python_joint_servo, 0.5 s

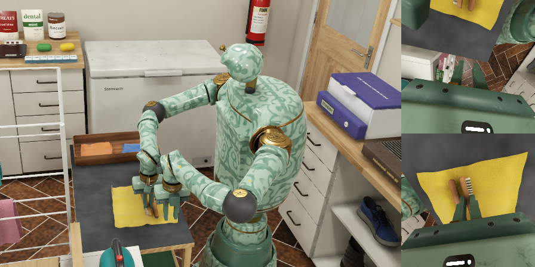R joints 82 2 -91 83 107 -105 25, 440 58 38, 0 0 -100, 100 0 0, 10. L joints 96 54 -95 125 118 -103 13, 394 216 114, -1 -1 -100, -100 0 1, 22. Torso joints 318. Base. Camera 712 1371 1132, -28 -82 -50, -96 28 8
right.servo_j([1.428, 0.032, -1.585, 1.448, 1.869, -1.827, 0.429])
right.gripper.move(0.010)
left.servo_j([1.675, 0.950, -1.660, 2.184, 2.056, -1.792, 0.229])
left.gripper.move(0.022)
torso.move(0.318)
base.move(0.000, 0.000, 0.000)

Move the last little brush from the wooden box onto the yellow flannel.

right.servo_j([1.414, 0.023, -1.590, 1.434, 1.851, -1.816, 0.420])
right.gripper.move(0.000)
